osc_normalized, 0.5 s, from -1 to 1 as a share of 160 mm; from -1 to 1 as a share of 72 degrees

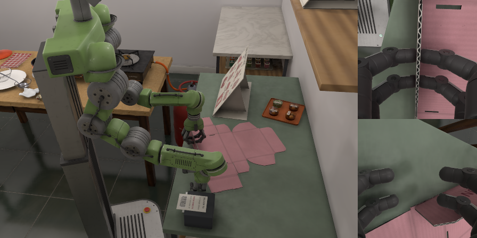R 369 -210 36, -19 54 -82, 12 84 53, 48, tips 18 -32 130, 18 32 130, -18 32 130, -18 -32 130. L 424 16 40, -3 0 -100, 100 -1 -3, 0, tips 18 7 130, 18 -6 130, -18 -6 131, -18 8 131. Base. Camera 138 -1150 1098, 15 78 -61, 98 -21 -4

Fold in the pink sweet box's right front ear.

[0.009, 0.005, -0.005, 0.000, 0.000, 0.000, 0.24, 0.000, 0.000, 0.000, 0.000, 0.000, 0.000, 0.000, 0.000, 0.000, 0.000, 0.000, 0.000, 0.000, 0.000, 0.000, 0.000, 0.000, 0.000, 1.00, 0.000, 0.000, 0.000, 0.000, 0.000, 0.000, 0.000, 0.000, 0.000, 0.000, 0.000, 0.000, 0.000, 0.000, 0.000]
